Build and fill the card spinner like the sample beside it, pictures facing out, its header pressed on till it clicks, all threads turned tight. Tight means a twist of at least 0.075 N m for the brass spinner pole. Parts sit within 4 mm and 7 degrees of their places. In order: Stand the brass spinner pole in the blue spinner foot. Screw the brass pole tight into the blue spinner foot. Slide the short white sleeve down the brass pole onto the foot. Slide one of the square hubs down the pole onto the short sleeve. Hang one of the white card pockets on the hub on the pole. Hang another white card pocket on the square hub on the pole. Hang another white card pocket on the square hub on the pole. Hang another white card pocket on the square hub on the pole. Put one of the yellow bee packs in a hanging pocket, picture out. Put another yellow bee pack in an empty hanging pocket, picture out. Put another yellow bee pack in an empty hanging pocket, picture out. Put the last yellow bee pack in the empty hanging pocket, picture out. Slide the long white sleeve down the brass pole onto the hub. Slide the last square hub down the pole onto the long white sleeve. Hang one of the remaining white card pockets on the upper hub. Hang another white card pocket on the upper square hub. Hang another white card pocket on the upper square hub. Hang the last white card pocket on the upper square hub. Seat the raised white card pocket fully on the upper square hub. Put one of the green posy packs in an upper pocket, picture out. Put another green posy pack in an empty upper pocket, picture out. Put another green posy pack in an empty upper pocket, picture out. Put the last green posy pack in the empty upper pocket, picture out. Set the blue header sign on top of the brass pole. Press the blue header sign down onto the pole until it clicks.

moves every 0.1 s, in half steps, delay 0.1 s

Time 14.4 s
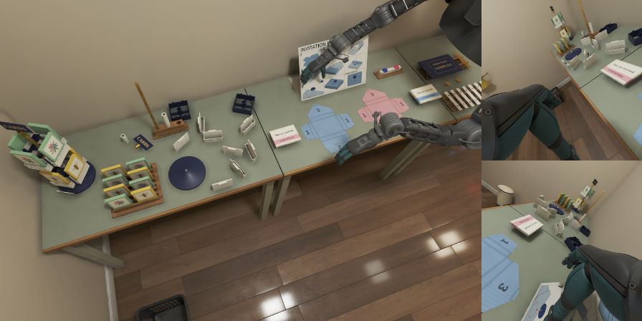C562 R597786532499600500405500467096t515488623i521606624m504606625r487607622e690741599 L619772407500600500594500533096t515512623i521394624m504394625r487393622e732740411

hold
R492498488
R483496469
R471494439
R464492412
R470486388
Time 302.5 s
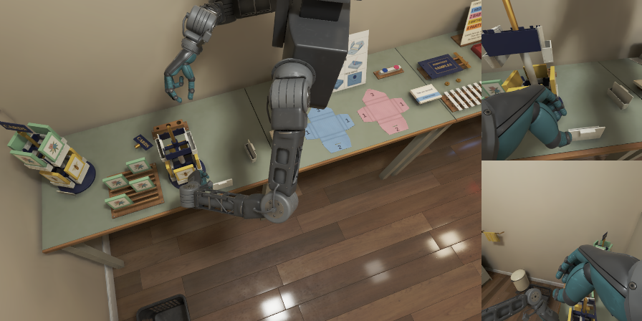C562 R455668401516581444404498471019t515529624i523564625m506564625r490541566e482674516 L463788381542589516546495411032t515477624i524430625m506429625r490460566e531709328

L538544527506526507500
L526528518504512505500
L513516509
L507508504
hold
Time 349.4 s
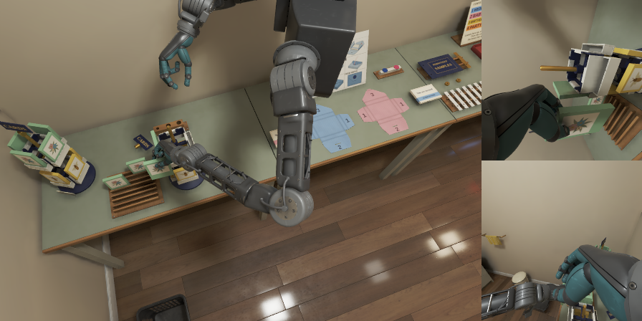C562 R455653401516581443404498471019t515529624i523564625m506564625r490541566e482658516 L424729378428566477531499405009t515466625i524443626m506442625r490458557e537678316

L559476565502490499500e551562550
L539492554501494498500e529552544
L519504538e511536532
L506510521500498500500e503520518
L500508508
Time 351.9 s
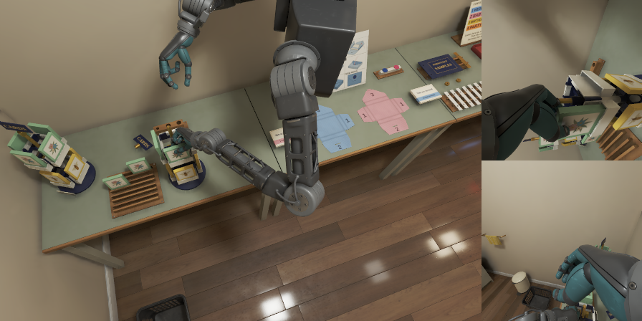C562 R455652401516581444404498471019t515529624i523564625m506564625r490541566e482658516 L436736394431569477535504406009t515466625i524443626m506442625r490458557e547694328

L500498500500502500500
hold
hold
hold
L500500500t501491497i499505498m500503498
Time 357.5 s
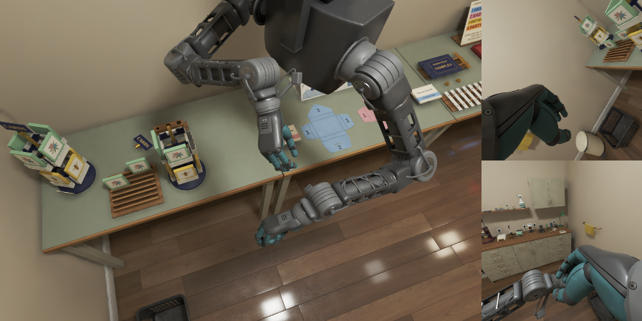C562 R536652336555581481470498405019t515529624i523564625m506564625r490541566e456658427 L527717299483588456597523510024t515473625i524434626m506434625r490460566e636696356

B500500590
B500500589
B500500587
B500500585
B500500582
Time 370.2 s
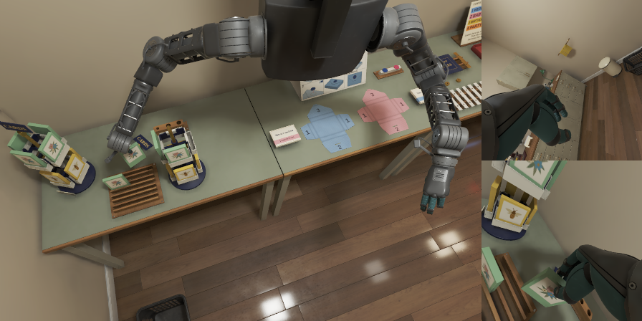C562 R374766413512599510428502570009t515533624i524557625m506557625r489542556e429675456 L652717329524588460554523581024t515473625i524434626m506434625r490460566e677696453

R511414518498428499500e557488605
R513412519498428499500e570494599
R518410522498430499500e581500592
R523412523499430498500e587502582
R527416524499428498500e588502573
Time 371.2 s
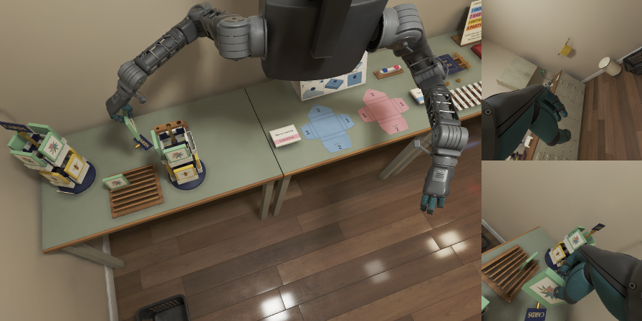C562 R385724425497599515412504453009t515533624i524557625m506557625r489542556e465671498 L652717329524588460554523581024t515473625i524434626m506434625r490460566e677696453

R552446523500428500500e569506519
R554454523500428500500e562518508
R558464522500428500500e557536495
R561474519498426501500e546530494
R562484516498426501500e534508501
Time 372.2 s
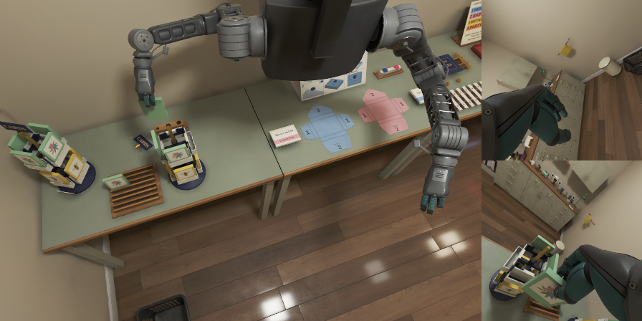C562 R414712433483598497516500401009t515533624i524557625m506557625r489543556e490675503 L652717329524588460554523581024t515473625i524434626m506434625r490460566e677696453

R545560473499470498500e502498501
R528552474499486498500e496484507
R514536484e494480510
R506518490e493486506
R501508496e495488505
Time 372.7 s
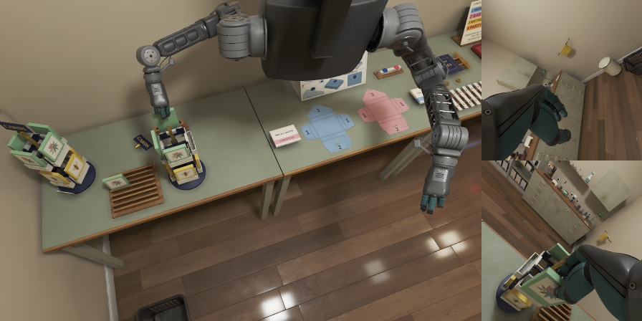C562 R423724428484599494535499406009t515533624i523557625m506557625r489543556e491674504 L652717329524588460554523581024t515473625i524434626m506434625r490460566e677696453

Re497492503
hold
R500500500
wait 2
R502504493
R507512481500502500500
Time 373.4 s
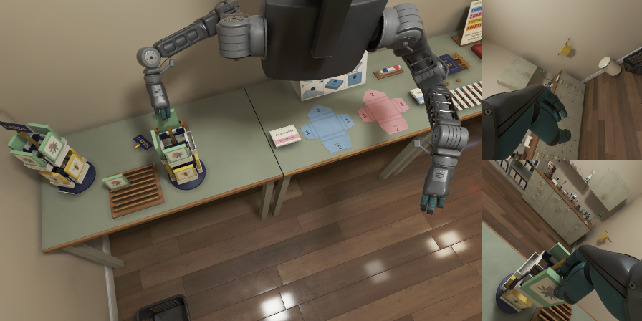C562 R423725427484599494535499406009t515533624i523557625m506557625r489543556e490672504 L652717329524588460554523581024t515473625i524434626m506434625r490460566e676696453

R509520479e494500500
R507524488e494496502
R500528500e496498501
R501530502e499502498
R501530502e498502499
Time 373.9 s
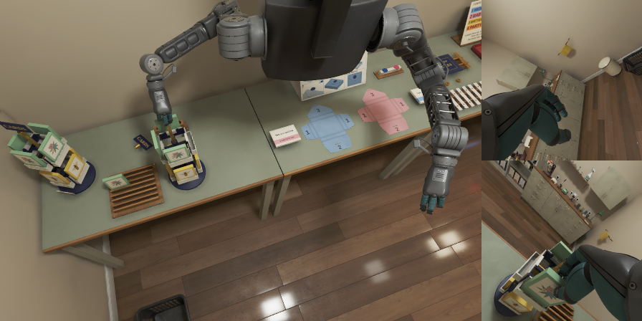C562 R424730425484599494534500406009t515533624i523557625m506557625r489543556e489672504 L652717329524588460554523581024t515473625i524434626m506434625r490460566e677696453

R499526502e498502499
R499518502e498502499
R500508500
hold
hold
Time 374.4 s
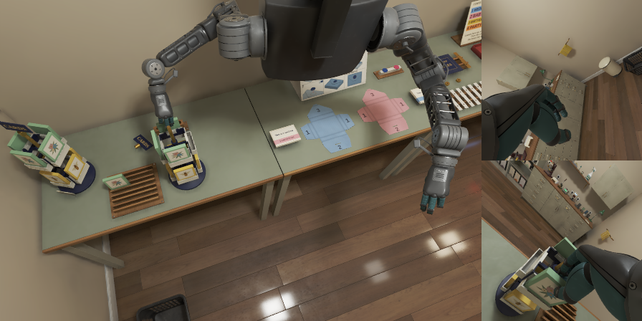C562 R424735425484599494534500406009t515533624i523557625m506557625r489543556e489673504 L652717329524588460554523581024t515473625i524434626m506434625r490460566e677696453

Rt500512497i499493498m500493497
Rt500506499i499497499m500497499
Rt500499500i500501500m500501500
Rt500498500i500503500m500503500
Rt500496500i500504500m500505500
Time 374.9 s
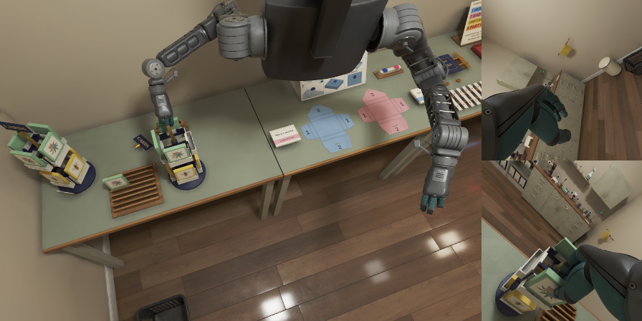C562 R424735425484599494534500406012t515531625i523558625m506558625r489543556e489673504 L652717329524588460554523581024t515473625i524434626m506434625r490460566e677696453

Rt500489500i500512500m500513500r500499503
Ri500512500m500512500r501497506
Rt500494500r501497506
Rt500499500m500504500r500499506
Rr500500505
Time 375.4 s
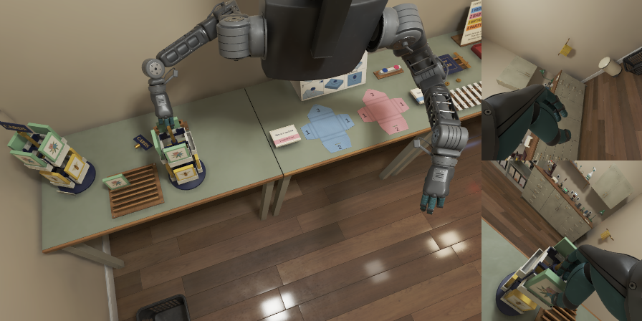C562 R424735425484599494534500406035t515521625i523571625m507570625r490540562e489673504 L652717329524588460554523581024t515473625i524434626m506434625r490460566e677696453

Rm500503500
R504484499m500504500
R506462500e511496503
R502442508m500504501e513498503
R491432519m500504501e509498502
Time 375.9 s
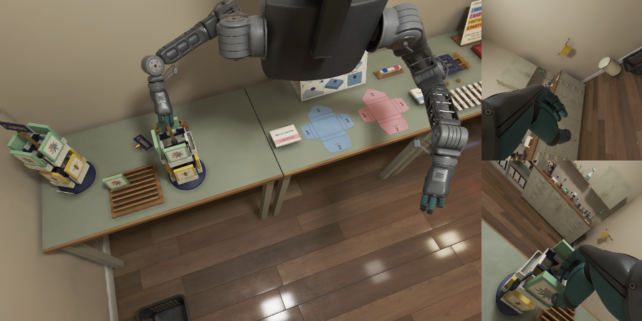C562 R424731426484599494534500406035t515521625i523572625m506571625r490541566e490672504 L652717330524588460554523581024t515473625i524434626m506434625r490460566e677696453

R462448543m500502501e492496500
R429480565m500499500e470498498
R416506571e461516488
R421516561m500498499e465538476
R444516544e474544474
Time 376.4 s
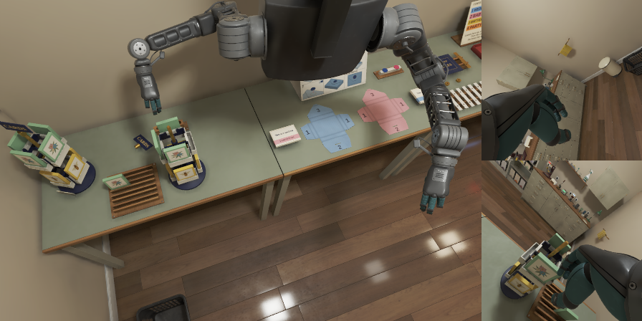C562 R411723438484599493534499406036t515521625i523572625m506573626r490541566e486673503 L652717329524588460554523581024t515473625i524434626m506434625r490460566e677696453

R462512529m500499500e484534479
R479506516e492518488
R491504506e496506495
hold
hold
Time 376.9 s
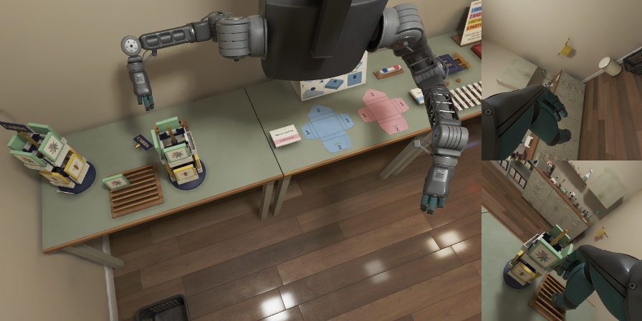C562 R404726444484599493534499406036t515521625i523572625m506572625r490541566e482680499 L652717329524588460554523581024t515473625i524434626m506434625r490460566e677696453

hold
R502504499 L500504500
R500514500e502514501 L500514500e500514500
R500528500e501530502 L500528500e500530500
R500542500e500542500 L500542500e500544500
R500550500e502546499 L500552500e499546502
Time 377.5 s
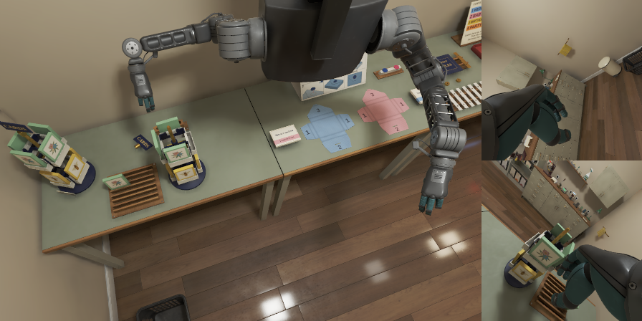C562 R404729444484599494534499406036t515521625i523572625m506572625r490541566e482683499 L652720329524588460554523581024t515473625i524434626m506434625r490460566e676699453

R500556500e501548498 L500556500e499546502
R500550500e502546499 L500550500e499546502
R500544500e502544499 L500544500e500544500
R500542500e502544499 L500544500e500544500
R500542500e500544500 L500544500e500544500
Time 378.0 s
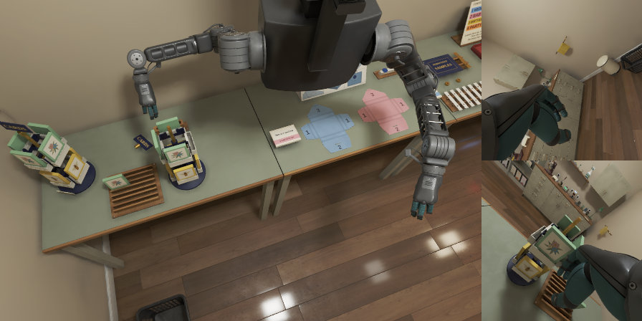C562 R404742444484599494534499406036t515521625i523572625m506572625r490541566e482694499 L652733329524588460554523581024t515473625i524434626m506434625r490460566e676710453

R500542500e500544500 L500542500e500544500
R500540500e501542502 L500540500e502542499
R500544500e500544500 L500542500e500544500
R500544500e500544500 L500544500e500544500
R500542500e500544500 L500544500e500544500
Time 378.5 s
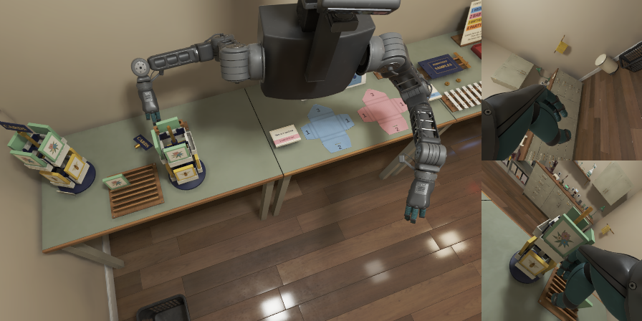C562 R404753444484599494534499406036t515521625i523572625m506572625r490541566e483706499 L652744329524588460554523581024t515473625i524434626m506434625r490460566e676722453

R500536500e501540502 L500536500e502542499
R500526500e499534504 L500526500e503536497
hold
L500502500
hold
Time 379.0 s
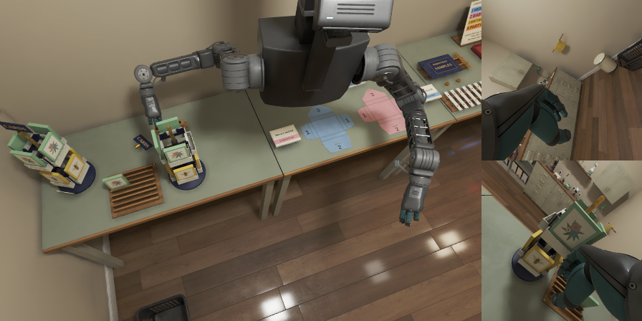C562 R404760444484599494534499406036t515521625i523572625m506572625r490541566e482715499 L652752329524589460554523581024t515473625i524434626m506434625r490460566e677731453

hold
hold
R484496486499498498500e477514485
R466490468500494494500e448528469
R439480444501492489500e409538446
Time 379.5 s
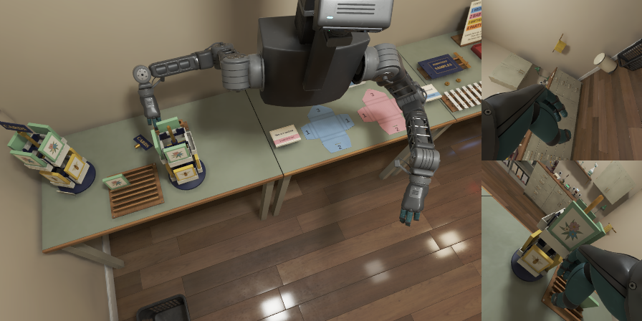C562 R402760442486599493535499406036t515521625i523572625m506572625r490541566e481715498 L652751330524588460554523581024t515473625i524434626m506434625r490460566e677731453

R419476429503490487500e379518437
R407476417502486485500e364492433
R404478414503486487500
R404482412501488489500
R402486413500488494500
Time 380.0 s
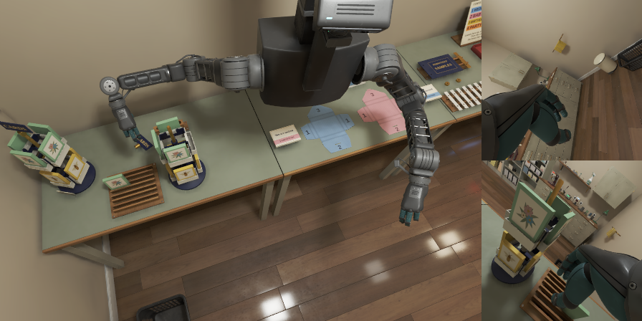C562 R382754423498600494544495411036t515521625i523572625m506572625r490541566e452717482 L652752329524588460554523581024t515473625i524434626m506434625r490460566e677731453

R402492413499488496500
R404500412498490499500
R412512418497494503500
R422524426496496507500
R438544438492502517500
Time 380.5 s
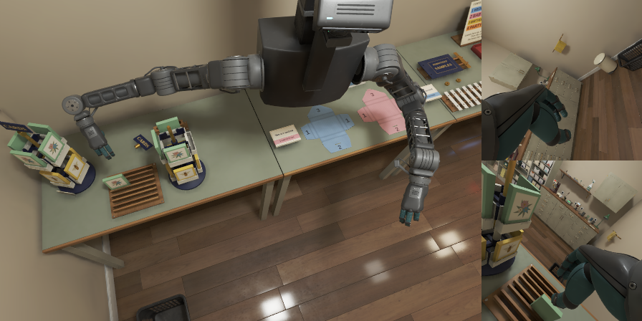C562 R358754401502600492552492415036t515521625i523572625m506572625r490541566e426706454 L652751329524588460554523581024t515473625i524434626m506434625r490460566e677731453

R457570449487510528500
R487592466485516537500
R515596486484520542500e573594578
R532590497485524543500e594596593
R536580505487524543500e601586580
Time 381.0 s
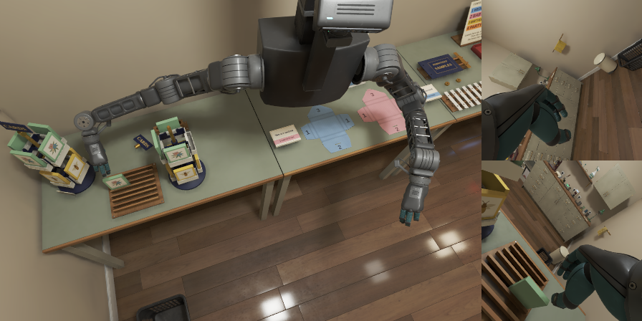C562 R352772391474595483544496410036t515521625i523572625m506572625r490541566e429714450 L652751329524588460554523581024t515473625i524434626m506434625r490460566e677731453

R536570503490522538500e594574557
R525550501493514527500e566550530
R513532501496508516500
R502514499
R500508500
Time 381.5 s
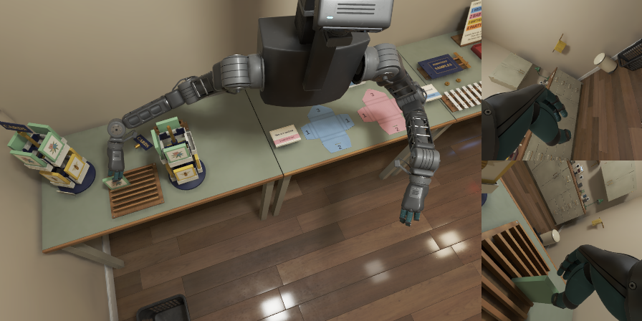C562 R357786391450585483531500405036t515521625i523572625m506572625r490541566e448729462 L652751329524588460554523581024t515473625i524434626m506434625r490460566e677731453

hold
hold
hold
R493512496500502500500t500506500i500496500m500495500
R486526493
R479538491t500506500i500496500m500495500
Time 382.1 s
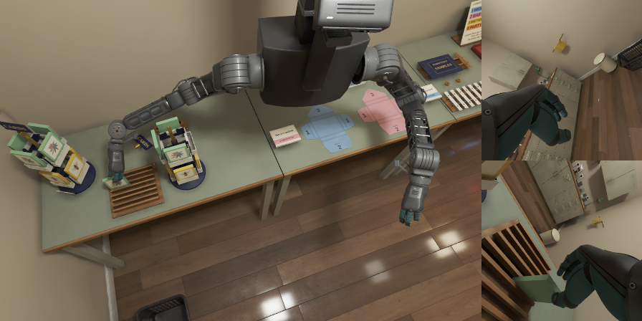C562 R356788391450585483531499405030t515524625i523570625m506570625r490541566e448730462 L652752330524588460554523581024t515473625i524434626m506434625r490460566e677731453

R477540492t500505500i500496500m500495500
R481534493t500505500i500496500m500495500
R486522495t500505500i500496500m500495500
Rt500505500i500496500m500495500
R496504501t500505500i500496500m500495500
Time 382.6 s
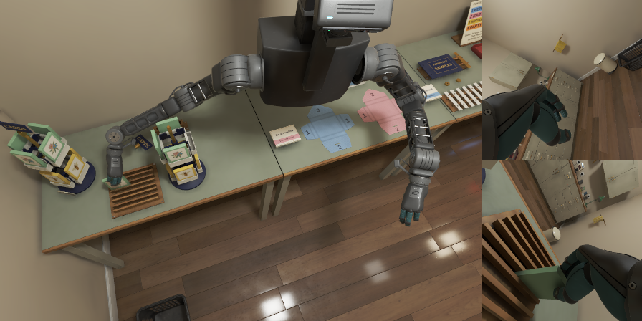C562 R352796389450585483531499405015t515532625i523564625m506562625r490541566e444730454 L652752329524588460554523581024t515473625i524434626m506434625r490460566e677731453

R500500500t500506500i500495500m500494500
Rt500500499i500495500m500500499
Ri500495500
Rt501508497i500499499m500496498
Rt501515496i500498498m500493498r500500498
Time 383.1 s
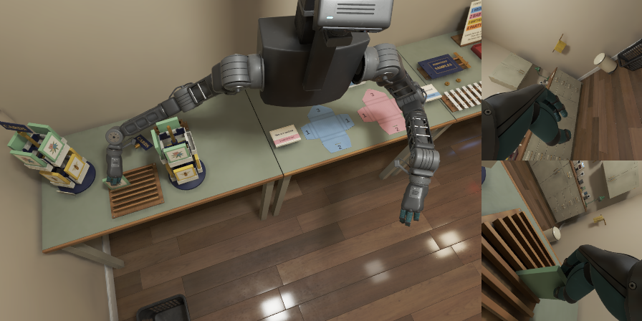C562 R352796389450585483531499405012t515532625i524558626m506560625r490541566e444730453 L652752329524588460554523581024t515473625i524434626m506434625r490460566e677731453

Rt502520495i499495498m499491498r500500497
R500496500i499493498m499491497r500500497
R500478500t501516495m499490496r500500497
R502454499r500500497
R507422494500498500500r500500497
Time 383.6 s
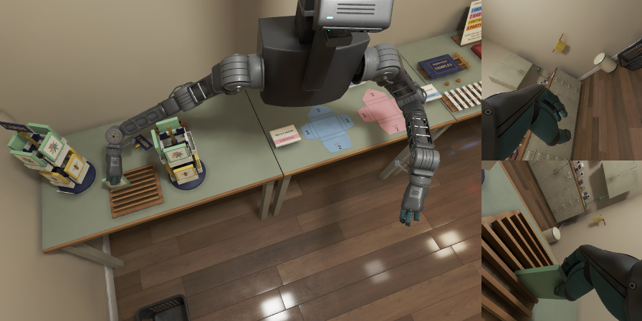C562 R352793389450585483531499405009t515535625i524559625m506559626r490541562e444730454 L652751329524588460554523581024t515473625i524434626m506434625r490460566e677731453

R517400487500494500500
R532386475500490500500r500501497
R547384467500484500500
R557388460500480500500
R563390456500478500500m499490495r500501498
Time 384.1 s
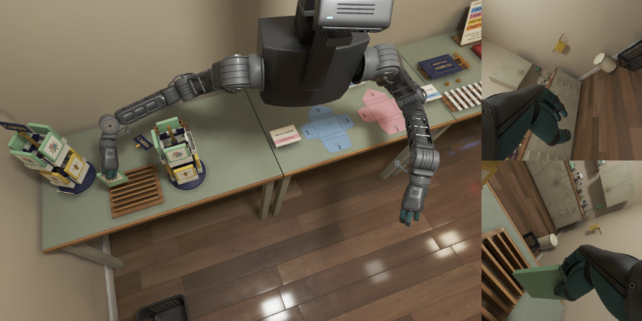C562 R359766383451585479539500408009t515535625i524559626m506559626r490542557e444725464 L652752329524588460554523581024t515473625i524434626m506434625r490460566e677731453

R566394453499478498500
R567396451499478498500e482474509
R571400448500478500500e478472504
R575404447500478500500e477474498
R578408444500478500500
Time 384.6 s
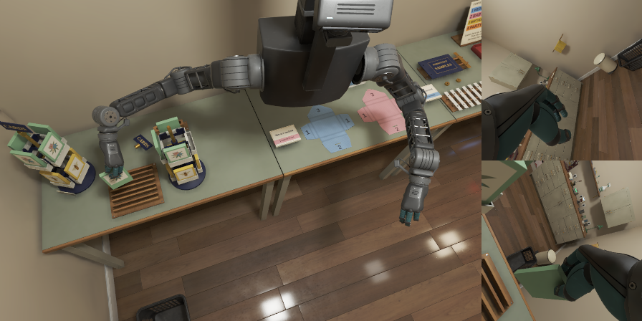C562 R377740371455585470555500417009t515535625i524559625m506559626r490542556e441719467 L652752329524588460554523581024t515473625i524434626m506434625r490460566e677731453

R580414443499480498500
R583416440499480498500
R587420437499478498500
R590426434500478500500
R590432434500478500500e462468460
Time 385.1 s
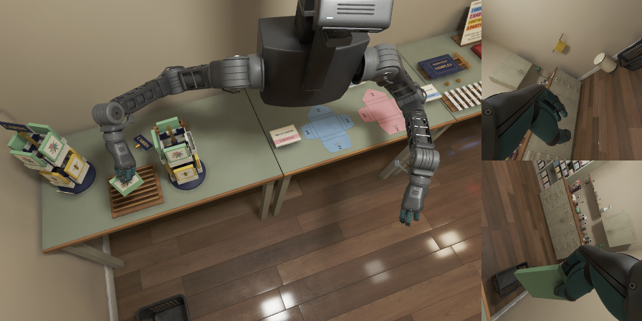C562 R398718356462585463570500428009t515535625i524559625m506559626r490542556e434713462 L652752329524588460554523581024t515473625i524434626m506434625r490460566e677731453

R594438433500476500500e461462457
R595446431500476500500
R600452427498476499500
R602460427498474499500
R604470424499472498500
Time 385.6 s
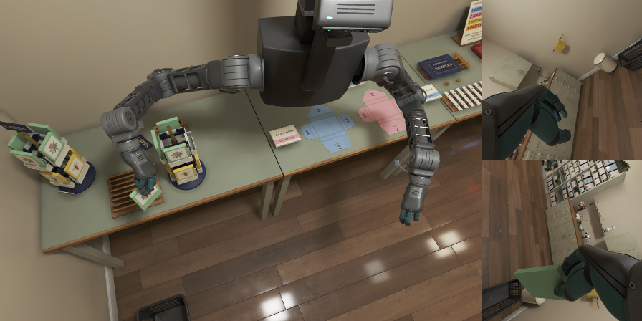C562 R423703338470584455583499444009t515535625i524559625m506559626r490542556e424704449 L652752329524588460554523581024t515473625i524434626m506434625r490460566e677731453

R604480424500470500500e468436434
R602490425500468500500
R597500430499468498500
R583506438498472499500
R567512451498476499500
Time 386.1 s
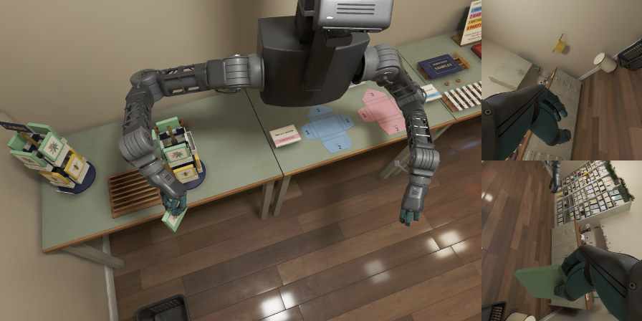C562 R450699319483585449595500468009t515535625i524559625m506559626r490542556e417689432 L652752329524588460554523581024t515473625i524434626m506434625r490460566e677731453

R544512465499482498500
R527508478500490500500
R513504488498496501500i498492497m500489495r500501500
hold
R500500500
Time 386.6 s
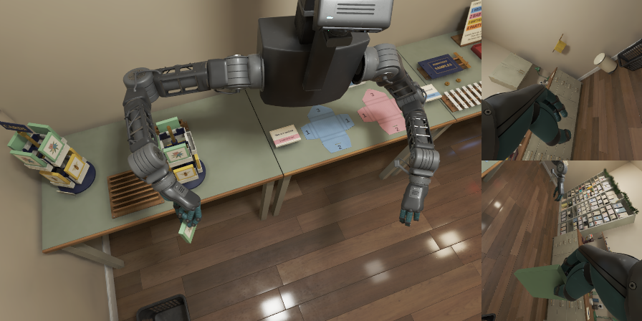C562 R459702312488584447598500478009t515535625i524559625m506558626r490543556e416679423 L652752329524588460554523581024t515473625i524434626m506434625r490460566e677731453

hold
hold
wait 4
B500500497
B500500487
R501498502 B500500472
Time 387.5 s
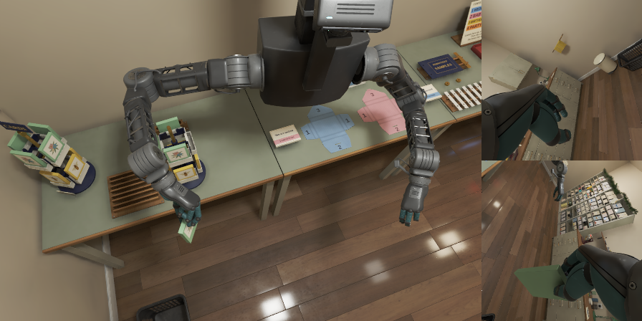C562 R458702312488584447597499478009t515535625i523559625m507558625r490543556e416680423 L652752329523588460554523581024t515473625i524434626m506434625r490460566e677731453

B500500456
R500498500 B500500443
B500500433
B500500426
R500500500 B500500423
